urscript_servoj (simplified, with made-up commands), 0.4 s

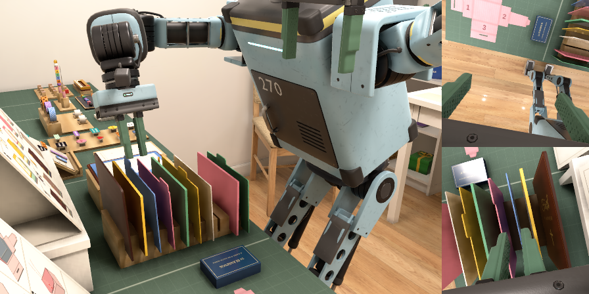R joints 118 7 -88 76 -80 75 -21, 523 89 200, -1 34 -94, 100 0 -1, 17. L joints 20 118 38 117 -49 102 -138, 329 354 402, 0 0 -100, 0 -100 0, 110. Torso joints 424. Base. Camera 738 810 506, -45 -81 -38, -87 49 0
right: servoj([2.0563, 0.1147, -1.5291, 1.3344, -1.4010, 1.3061, -0.3602])
right: rq_move(217)
left: servoj([0.3539, 2.0593, 0.6573, 2.0480, -0.8612, 1.7812, -2.4006])
left: rq_move(0)
set_torso([0.424])
set_base([0.000, 0.000, 0.0000])

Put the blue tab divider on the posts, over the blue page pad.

right: servoj([2.0460, 0.1178, -1.5334, 1.3415, -1.4105, 1.2927, -0.3611])
